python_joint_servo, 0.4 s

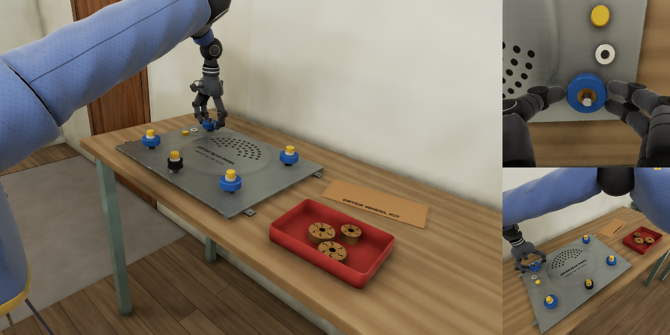R joints 114 -10 -117 64 -71 35 74, 846 243 31, 0 0 -100, 0 100 0, 58, tips 0 -41 169, 15 39 168, -15 39 168. Torso joints 515. Base. Camera 140 -768 466, 60 66 -45, 76 -65 6
arm.servo_j([1.992, -0.178, -2.049, 1.124, -1.242, 0.603, 1.299])
arm.gripper.move(0.058)
arm.move_thumb(0.000, -0.041, 0.169)
arm.move_index(0.015, 0.039, 0.168)
arm.move_middle(-0.015, 0.039, 0.168)
torso.move(0.515)
base.move(0.000, 0.000, 0.000)

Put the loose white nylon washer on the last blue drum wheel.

arm.servo_j([2.040, -0.179, -2.035, 1.138, -1.261, 0.639, 1.304])
arm.gripper.move(0.032)
arm.move_thumb(0.000, -0.028, 0.159)
arm.move_index(0.015, 0.026, 0.160)
arm.move_middle(-0.015, 0.027, 0.160)
torso.move(0.516)
